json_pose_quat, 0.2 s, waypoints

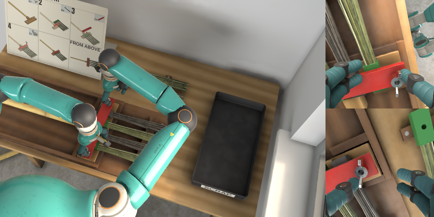R 530 -162 72, 1 1 -100, 84 -55 0, 53, tips 0 -37 146, 12 33 146, -12 33 146. L 326 -115 70, 0 0 -100, -84 55 0, 53, tips 0 37 146, 12 -33 147, -12 -33 147. Base. Camera -141 -347 1269, 47 0 -88, 7 -100 4
{"right": {"position": [0.530, -0.162, 0.072], "rotation": [0.002, -0.879, -0.477, -0.005], "gripper": 0.053, "thumb": [0.000, -0.037, 0.146], "index": [0.012, 0.033, 0.146], "middle": [-0.012, 0.033, 0.146]}, "left": {"position": [0.326, -0.115, 0.070], "rotation": [0.001, -0.476, 0.880, 0.002], "gripper": 0.053, "thumb": [0.000, 0.037, 0.146], "index": [0.012, -0.033, 0.147], "middle": [-0.012, -0.033, 0.147]}, "base": [0.000, 0.000, 0.000]}

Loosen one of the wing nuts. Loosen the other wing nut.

{"right": {"position": [0.523, -0.154, 0.071], "rotation": [0.001, -0.880, -0.475, -0.005], "gripper": 0.042, "thumb": [0.000, -0.037, 0.145], "index": [0.012, 0.021, 0.147], "middle": [-0.012, 0.021, 0.147]}, "left": {"position": [0.318, -0.108, 0.070], "rotation": [0.001, -0.477, 0.879, 0.002], "gripper": 0.042, "thumb": [0.000, 0.035, 0.146], "index": [0.012, -0.025, 0.147], "middle": [-0.012, -0.025, 0.147]}}
